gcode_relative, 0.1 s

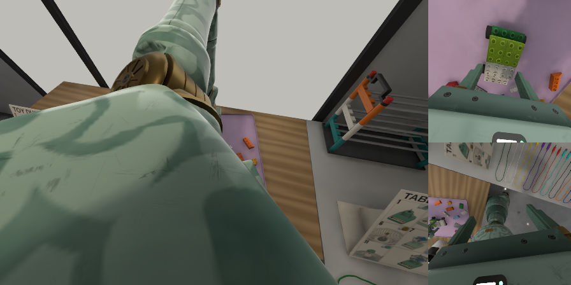R 391 -130 521, 0 0 -100, 0 -100 0, 110. L 179 551 88, 0 0 -100, 96 -29 0, 71. Base. Head 73 55. Camera 62 69 685, 17 55 -82, 96 -29 0

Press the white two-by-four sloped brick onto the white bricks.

T2 G91 G1 X0.0 Y-0.6 Z12.8
